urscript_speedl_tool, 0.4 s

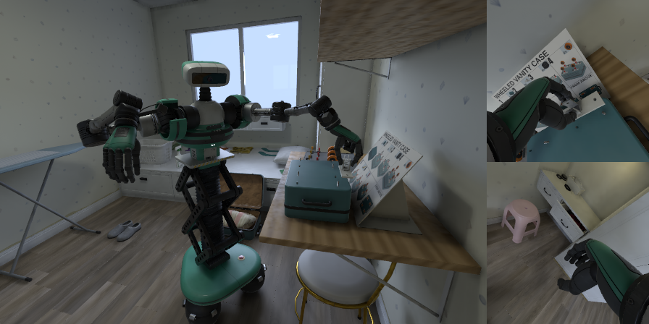R -320 220 616, 1 100 0, 9 0 -100, 42, tips 15 18 125, 21 75 125, 4 76 125, -12 76 122, -28 78 109. L 362 268 801, -1 100 0, -97 -1 25, 20, tips 15 -28 124, 24 -63 126, 6 -64 125, -10 -43 56, -22 -41 51. Base. Camera 1336, -1 30 95, 100 4 0

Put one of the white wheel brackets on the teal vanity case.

speedl(in_tool([0.000, 0.000, 0.000, 0.00, 0.00, 0.00]), a=5) # right
rq_move(143) # right
set_thumb([0.000, 0.000, 0.000]) # right
set_index([0.000, 0.000, 0.000]) # right
set_middle([0.000, 0.000, 0.000]) # right
set_ring([0.000, 0.000, 0.000]) # right
set_little([0.000, 0.000, 0.000]) # right
speedl(in_tool([-0.001, 0.009, 0.003, 0.01, 0.01, 0.00]), a=5) # left
rq_move(241) # left
set_thumb([0.000, 0.000, 0.000]) # left
set_index([0.000, 0.000, 0.000]) # left
set_middle([0.000, 0.000, 0.000]) # left
set_ring([0.000, 0.000, 0.000]) # left
set_little([0.000, 0.000, 0.000]) # left
set_base([0.000, 0.000, 0.000])
